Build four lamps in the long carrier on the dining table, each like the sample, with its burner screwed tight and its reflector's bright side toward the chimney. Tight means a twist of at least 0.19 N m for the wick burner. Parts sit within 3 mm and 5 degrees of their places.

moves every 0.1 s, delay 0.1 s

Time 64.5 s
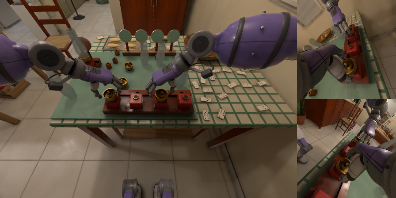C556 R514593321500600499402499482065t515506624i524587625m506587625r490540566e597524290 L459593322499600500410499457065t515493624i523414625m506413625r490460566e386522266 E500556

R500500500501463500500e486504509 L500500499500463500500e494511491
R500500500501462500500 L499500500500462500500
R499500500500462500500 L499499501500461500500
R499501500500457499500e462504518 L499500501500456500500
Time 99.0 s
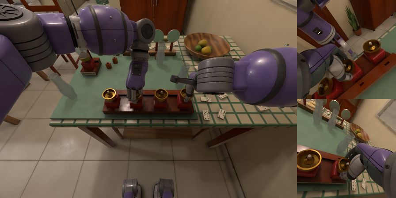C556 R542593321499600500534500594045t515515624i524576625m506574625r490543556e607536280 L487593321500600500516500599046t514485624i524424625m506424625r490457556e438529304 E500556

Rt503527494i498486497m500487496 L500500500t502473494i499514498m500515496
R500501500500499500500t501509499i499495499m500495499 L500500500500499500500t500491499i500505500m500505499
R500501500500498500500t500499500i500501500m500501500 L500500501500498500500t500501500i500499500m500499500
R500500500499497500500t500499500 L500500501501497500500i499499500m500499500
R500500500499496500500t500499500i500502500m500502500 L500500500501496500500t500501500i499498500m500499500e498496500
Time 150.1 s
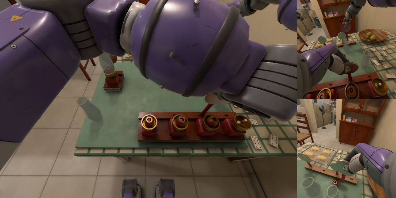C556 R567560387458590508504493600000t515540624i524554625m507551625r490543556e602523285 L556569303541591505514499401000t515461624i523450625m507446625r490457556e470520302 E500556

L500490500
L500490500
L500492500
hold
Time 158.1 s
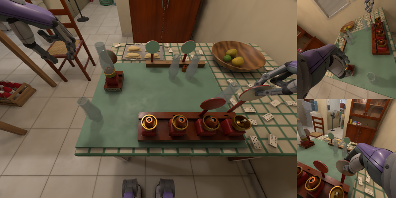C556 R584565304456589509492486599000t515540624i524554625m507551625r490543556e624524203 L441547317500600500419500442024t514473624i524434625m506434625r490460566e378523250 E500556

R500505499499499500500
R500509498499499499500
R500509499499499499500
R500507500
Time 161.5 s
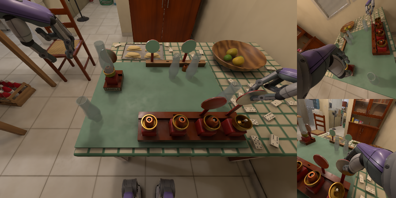C556 R584571303457590507489488599000t515540624i524554625m507551625r490543556e624524204 L441545317500600500419500442024t514473624i524434625m506434625r490460566e378523250 E500556

R500505500499500500500
R500510499498500500500
R500514499498500500500
R500514498498500500500
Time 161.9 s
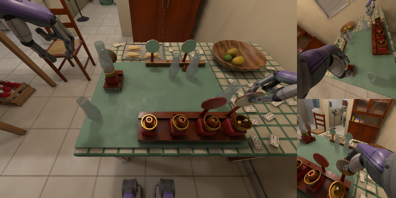C556 R584573302457590505489489599000t515540624i524554625m507551625r490543556e624523204 L441545317500600500419500442024t514473624i524434625m506434625r490460566e378523250 E500556

R500511499
R500507499499500500500
R500503500
hold
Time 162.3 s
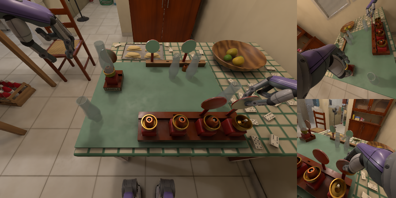C556 R584577302457590503489491599000t515540624i524554625m507551625r490543556e624523205 L441545317500600500419500442024t514473624i524434625m506434625r490460566e378523250 E500556

R500501500
hold
Rt499508497m499494497 Lt501501500i500499500m500499500
R500502500t500503499i500499500m500498499 L502501503500499500500
R500503500t500499500i500501500m500501500 L505501507499498499500
Rt500499500i500502500m500502500 L510503513499496498500
R500501500t500498500i500502500m500502500 L515504519498494498500
R500495500t500498500i500503500m500502500 L520505525497491497500
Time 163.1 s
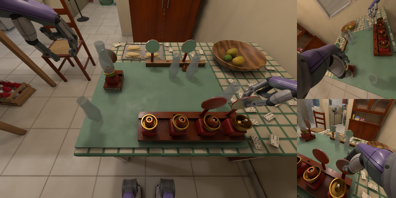C556 R584578302457590503489491599001t515538624i524555625m507552626r490543556e624523206 L443546320501600499420501439026t515474624i524433626m506433625r490460566e379523253 E500556

R500487500t500495500i500506500m500507500r500499502 L525506530497490496500
R500476501t500489500i500511500m500513500r500499505 L528508535497488495500
R499469504t500491500i500509500m500512500r500497506 L530509538497487495500e520498534
R494473520500501500500r500498506 L531509540498486495500e523497534
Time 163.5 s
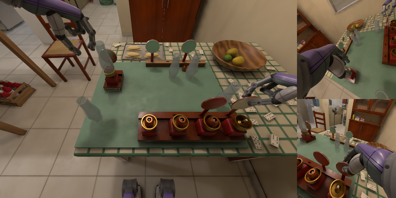C556 R584573302458590503489491599012t515533624i524562625m507560625r490542558e624523205 L453548332507600495430501429026t515474624i524433626m506433625r490460566e385523265 E500556

R489483538500502500500r500499505 L532508541498486495500e525499533
R485493553499502500500 L532509541498486494500e527501532
R482496561500503500500r500500502 L533509542498485493500e529502531
R481499563500503500500 L532510541499485494500e529501527
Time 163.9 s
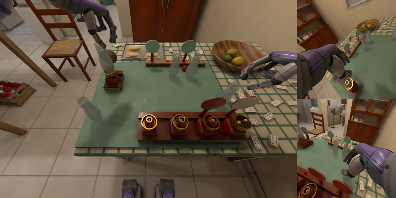C556 R580565316458591504491492599025t515527624i524567625m507567626r490540565e627525220 L466552349516598492446502416026t515474624i524433626m506433625r490460566e395523279 E500556

R481499563500503500500 L532509540499486494500
R482498565501503500500 L533508540500486493500
R482500565501503500500e482510564 L533511540500485493500
R481499565501503500500e477506561 L532509541500485494500
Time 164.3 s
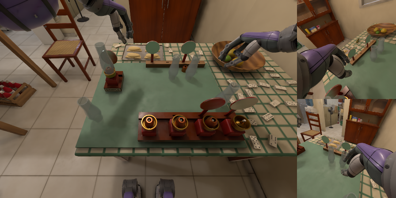C556 R572565342457590505495492600025t515527624i524567625m507567626r490540566e625530248 L480557366526596494464504407026t515474624i524433626m506433625r490460566e409525291 E500556

R481498565501503500500e471502561 L532508541500485494500
R482499565501503500500e466501557 L532508540501486493500
R483499564501504499500 L531510538501486493500
R483499562 L528511535501487494500
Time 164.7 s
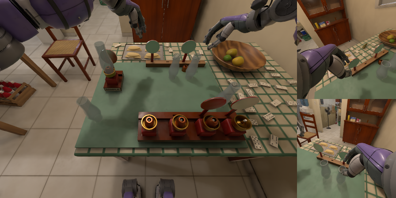C556 R565564366457590506498492600025t515527624i524567625m507567626r490540566e613531273 L492560381535594499482505402026t515474624i524433626m506433625r490460566e426526300 E500556

R484500559501503499500 L525513531502489495500
R487508547 L517516522502492497500
R491515534501502500500 L509519512501495498500
R497518517501502499500 L503516505
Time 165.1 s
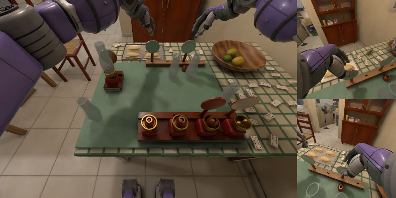C556 R557564393457590507501493600025t515527624i524567625m507567626r490540566e593532292 L504566395542590507500507400026t515474624i524433626m506433625r490460566e444529304 E500556

R499516507 L501511502501499500500
R502509501 L500505500
hold
L500500500
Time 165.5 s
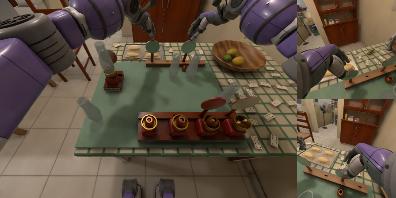C556 R556570397458590508503492600025t515527624i524567625m507567626r490540566e587534295 L505570397542590508502508400026t515474624i524433626m506433625r490460566e445532304 E500556

hold
R500502500t500503500i500498500m500497500 L500501500t500497500i500503500m500503500
R500508500t500505500i500495500m500494500 L500508500t500495500i500505500m500505500e500500500
R500516500 L500516500i500505500m500505500
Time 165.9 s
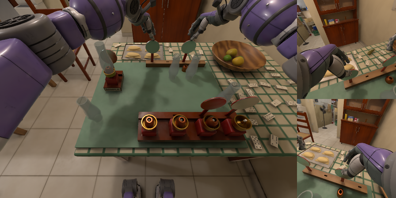C556 R556571397458590509503492600023t515528624i524566625m507566626r490540566e588534295 L505571397542590508502508400023t515472624i524434626m506434625r490460566e445532304 E500556

R500521500t500504500i500495500m499494500 L500521500t500496500i500506500m500505500
R500521500t500504500i500495500m499494500 L500521500t500496500i500506500m500505500
R500517500t500504500i500495500m500494500 L500517500t500496500i500506500m500505500
R500510500t499504500i500495500m500494500 L500510500t499496500i500506500m500505500
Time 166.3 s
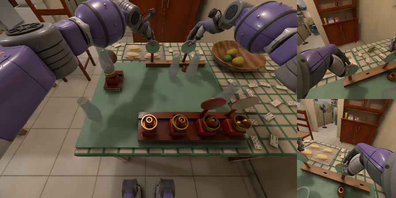C556 R556579397458590509503492600010t516534624i524560625m506558626r490540566e587538295 L505579397542590508502508400011t516467624i524441626m506441625r490460566e446535304 E500556

Rt499504500i500495500m500494500 Lt499496500i500506500m500505500
Rt500504500i500495500 Lt500496500i500506500m500505500
Rt500505500i500495500m500497499 Lt500496500m500505500
Rt500502500i499499500 Lt500495500
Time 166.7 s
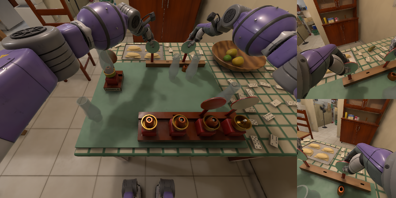C556 R556581397458590509503492600001t515537625i524554626m506552626r490540566e587540295 L505581397542590508502508400001t515463624i524448626m506447626r490460566e446537304 E500556

Rt501505498i499498499m500496498r500500499 Lt500496499i499504499m500501499
Rt501509496i499497498m499494497r500500497 Lt501492497i498505498m500503498r500500498
Rt501511496i499496498m499493497 L500501501t501488495i498507497m500505496r500500497
Rt501511496i499496498r500500497 L500500500
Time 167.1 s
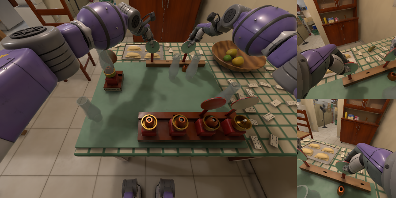C556 R556581397458590509503492600000t515539624i523552625m506552626r490540564e587540295 L505581397542590508502508400000t515462624i524449626m506448625r490459565e446537304 E500556

R500495500m500493497r500500497 L500494500t501488496i499507497m499506497r500500497
R500488500e501492502 L500487499r500500497
R499476500r500501497e503485500 L499475498i498507498
R499467498 L498469494r500500497
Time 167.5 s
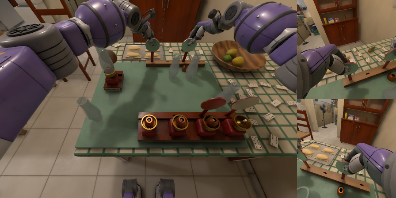C556 R556578397458590509503492600000t515539624i523552625m506551626r490540560e587538295 L505578397542590508502508400000t515461624i525450625m506448625r490459561e446536304 E500556

R495458491r500501497 L494471479
R490454483 L490479461e451485491
R484453473 L485486447t502488496r500499498e444487486
R480454466r500501498 L483487440499499500500e444490480
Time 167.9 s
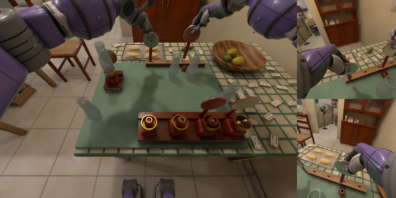C556 R553560392458590509503492600000t515539624i523553625m507551626r490541557e592530293 L502567386542590509503509400000t514462624i524450626m506448625r490459559e434530302 E500556

R478457463 L483489437e451493479
R478460463 L484489438m500505498r500499498e456493477
R480465466 L485491444e463495478
R484473472 L488492455e473495482
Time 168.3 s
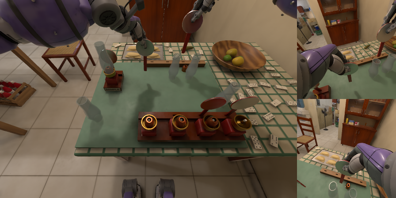C556 R545545379458590509503491600000t515539624i523553625m507551626r490542556e600522286 L496563363542590509504508400000t515462624i524450626m506448625r490458557e412526294 E500556

R488484480 L491496468499500500500
R492491487 L495496479
R495498494 L498498490
R498500498
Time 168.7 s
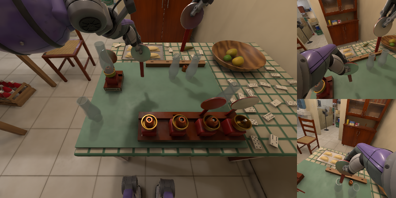C556 R540537370458590509503492600000t515539624i523553625m507551626r490542556e603519284 L492560349542590510504509400000t515462624i524450626m506448625r490458556e404525288 E500556

hold
L500500500
Rt500510496i499496499r500501500
B494496500
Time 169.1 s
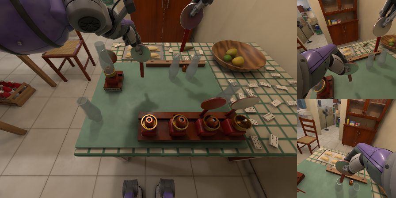C556 R539537369458590509503492600000t515539624i523553625m507551626r490542556e603519283 L492560348542590509504508400000t515462624i524450626m506448625r490458556e404525287 E500556

B482489500
L501499498 B468481499
B457476499
B455475499
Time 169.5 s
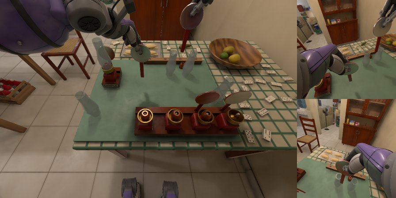C556 R539537369458590508503492600000t515539624i523553625m506551626r490543556e602519285 L492560348542590508504508400000t515462624i524450626m506448625r490458556e403525289 E500556

B460477500
B471483500
B485491500
hold
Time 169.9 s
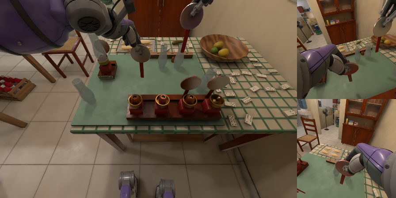C555 R539537369458590509503492600000t515539624i523553625m506550626r490543556e602519285 L492560348542590509504508400000t515462624i524450626m506448625r490458556e403525289 E500556

hold
Lt503487496i499505498m499506497r500499500
Rt499510497i500497499
hold
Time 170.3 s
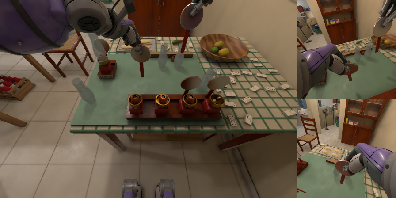C556 R539537369458590509503492600000t515539624i523553625m506550626r490543556e603519283 L492560348542590509504508400000t515462624i524451625m506448625r490457556e404525287 E500556

hold
hold
hold
hold
R498500497 L500498499
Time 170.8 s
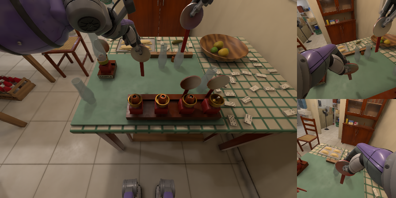C556 R539537369458590509503492600000t515539624i524553625m506551626r490543556e603519283 L492560348542590509504508400000t515462625i524452625m506448625r490457556e404525287 E500556

R496501492 L499497498
R491506483501499500500 L498497493499499500500
R485513474501498500500 L497498486498497500500i498503499
R479519464501498500500 L496498480497496500500
